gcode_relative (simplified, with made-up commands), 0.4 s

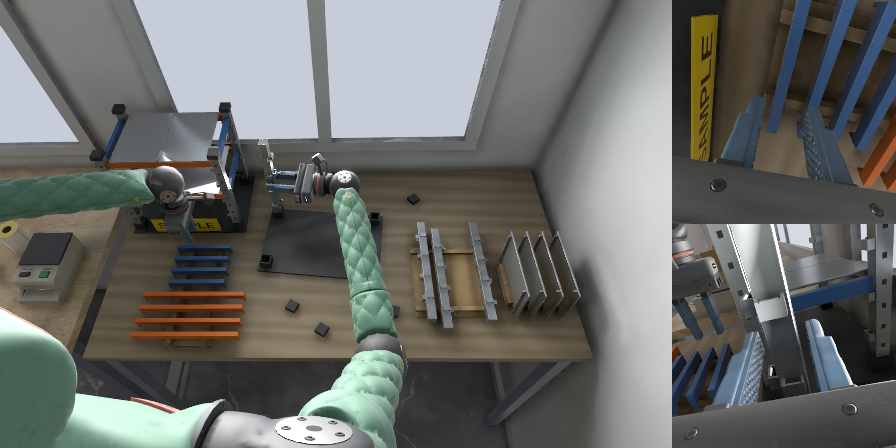R 865 17 167, 1 100 0, 100 -1 0, 36. L 703 226 110, 0 0 -100, -99 -10 0, 32. Base. Camera 51 -285 1107, 58 9 -81, 11 -99 -3

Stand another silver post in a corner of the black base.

T1 G91 G1 X-0.1 Y-2.9 Z0.3 A0.0 B0.0 C0.0 S37.6
